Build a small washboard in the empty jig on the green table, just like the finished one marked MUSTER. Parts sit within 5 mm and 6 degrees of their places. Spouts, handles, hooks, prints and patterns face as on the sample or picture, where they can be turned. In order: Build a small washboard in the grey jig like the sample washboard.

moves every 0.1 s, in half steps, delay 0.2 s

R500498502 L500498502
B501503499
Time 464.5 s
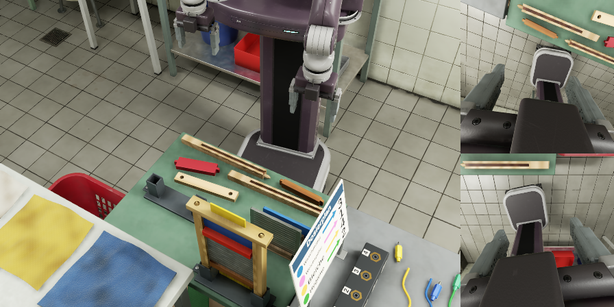C549 R467741556500600499407500537094e479632602 L544747492501600500407500536094e558643541

B505510496
B511520492
B517530489
B522539486
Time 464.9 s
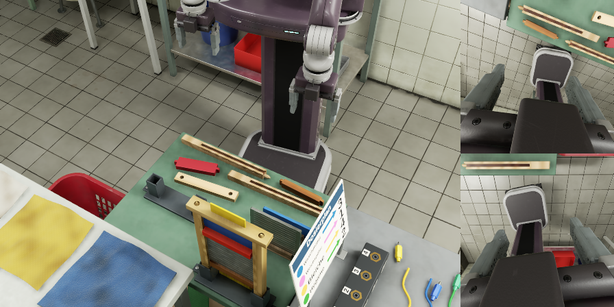C549 R469741555500600499408501538094e482632599 L545746490501600500407501537094e560643538

B526547482
B530553480
B532556479
B533559478
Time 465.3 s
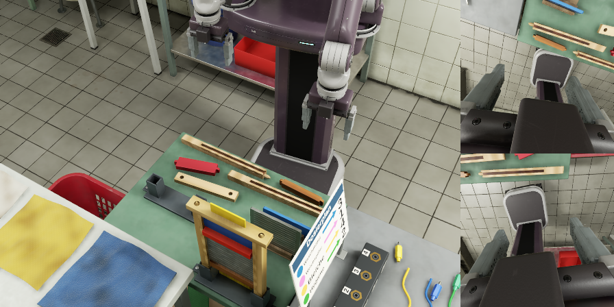C549 R480741540500600499410500543094e495632585 L553747471501600500409500542094e570643519

B533559477
B533558478
B531554479
B527549481
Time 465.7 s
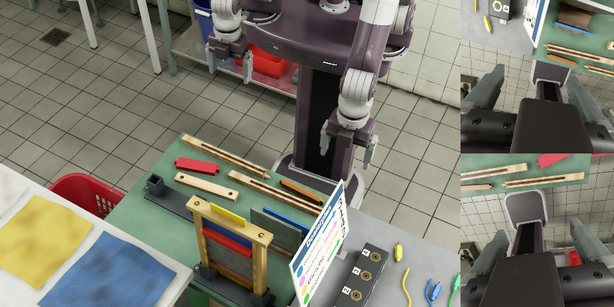C549 R493741521500600499413500549094e510632565 L561747448501600500412500548094e581643495

B523542484
B519535487
B514525491
B509515494
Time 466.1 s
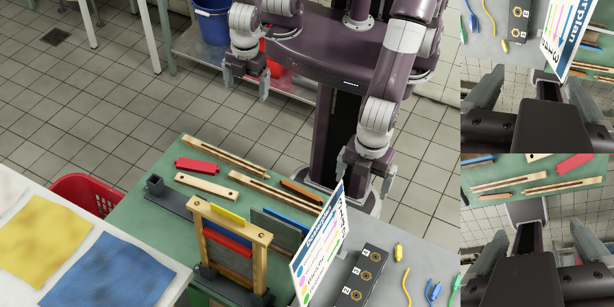C549 R503741505500600500415500553094e521632550 L567747428500600500415500552094e588643476

hold
hold
hold
hold
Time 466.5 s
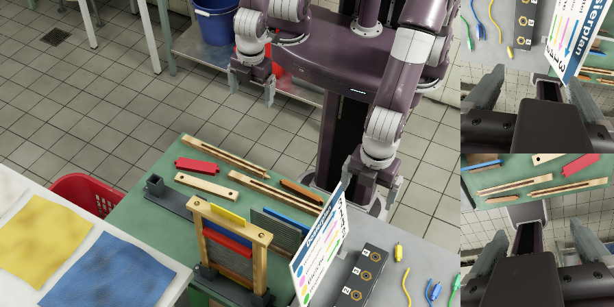C549 R503741504500600499416500554094e523632547 L567747427501600500415500553094e590643472

hold
R500522500502484500460 L497494494499510506500
R495548505502468500460 L489488496496518511500
R489566510500458498460 L483484495492524515500
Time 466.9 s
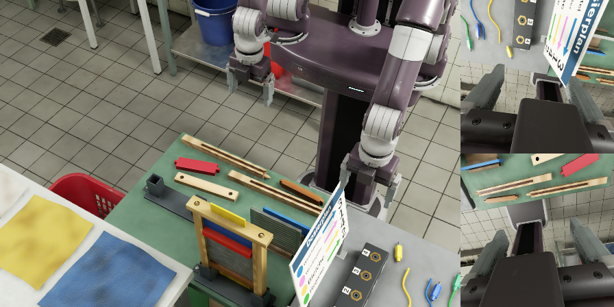C549 R503743504500600500413500550092e522633545 L566747426499600500417499555094e590643472

R488574514500452498500 L481480495491528518500
R488578514502448498500 L481480495491530520500
R490578512502448500500 L481480495491532520500
R490578514500448500500 L481480495491532518500
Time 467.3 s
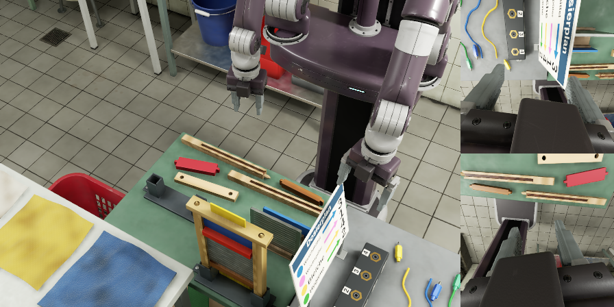C549 R500759506501600502402501518052e515640534 L562743425486599496429493571094e593641475

R490578514498448500500 L481480497489530518500
R490578516498448500500 L480482499489530518500
R490578516498448500500 L480482499489530518500
R491580518498448498500 L480482499489530518500
